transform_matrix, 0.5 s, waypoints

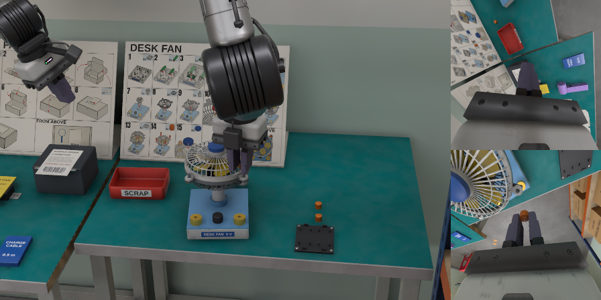R 148 -228 190, 0 0 -100, 53 -85 0, 14. L -90 31 313, 36 -13 -92, -92 -21 -33, 0. Base. Camera -536 -1152 873, 50 71 -49, 81 -59 -3
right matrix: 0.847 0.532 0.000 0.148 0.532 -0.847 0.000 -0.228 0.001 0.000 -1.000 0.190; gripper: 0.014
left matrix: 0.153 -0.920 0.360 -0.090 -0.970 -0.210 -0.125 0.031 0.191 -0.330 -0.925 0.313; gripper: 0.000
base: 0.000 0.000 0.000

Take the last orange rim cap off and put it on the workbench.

right matrix: 0.679 0.734 -0.003 0.194 0.734 -0.679 0.000 -0.286 -0.002 -0.003 -1.000 0.075; gripper: 0.000
left matrix: 0.153 -0.921 0.359 -0.090 -0.970 -0.210 -0.124 0.032 0.190 -0.329 -0.925 0.313
